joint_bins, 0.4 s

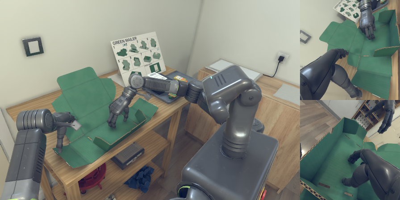R joints 93 29 -77 79 106 -69 -43, 563 -49 878, 5 1 -100, 3 100 1, 57, tips 15 10 125, 24 83 125, 6 83 125, -10 40 66, -21 39 60. L joints 92 55 -63 95 95 -67 -11, 569 212 967, 10 -10 -99, -64 75 -14, 96, tips 15 21 118, 21 -115 119, 4 -115 120, -12 -116 117, -28 -110 98. Torso joints 183. Base. Camera 10 451 1531, 50 -66 -56, -75 -65 9

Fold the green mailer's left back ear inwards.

128 128 128 128 128 128 128 148 128 128 128 128 128 128 128 128 128 128 128 128 128 128 128 127 100 129 39 148 89 31 255 128 128 128 128 128 128 128 128 128 128 128 128 128 128 128 128 128 128 128
